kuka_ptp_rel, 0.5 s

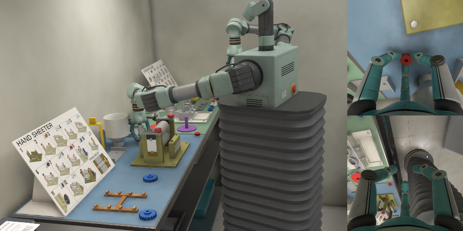R joints 133 72 -110 125 -111 124 27, 342 -358 270, 0 0 -100, -95 31 0, 40, tips 0 -28 146, 25 14 147, -24 14 146. L joints 76 19 -81 61 -137 105 137, 616 148 18, 0 0 -100, -63 78 0, 24, tips 0 22 147, 15 -9 147, -19 -11 147. Torso joints 388. Base. Camera -611 1556 669, 56 -78 -28, -82 -57 -7

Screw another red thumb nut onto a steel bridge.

R: PTP_REL {A1 -2.44, A2 -1.47, A3 0.85, A4 1.32, A5 1.31, A6 -3.24, A7 0.80}
R: GRIP(42.1)
R: SET_thumb({thumb_x 0.0, thumb_y -0.9, thumb_z 0.0})
R: SET_index({index_x 1.0, index_y 0.9, index_z 0.1})
R: SET_middle({middle_x -1.2, middle_y -0.1, middle_z 0.0})
L: PTP_REL {A1 1.93, A2 0.64, A3 -0.26, A4 1.53, A5 0.50, A6 2.00, A7 -0.10}
L: GRIP(7.3)
L: SET_thumb({thumb_x 0.0, thumb_y -5.2, thumb_z -2.1})
L: SET_index({index_x -5.9, index_y 3.2, index_z -2.5})
L: SET_middle({middle_x 6.0, middle_y 3.5, middle_z -2.7})
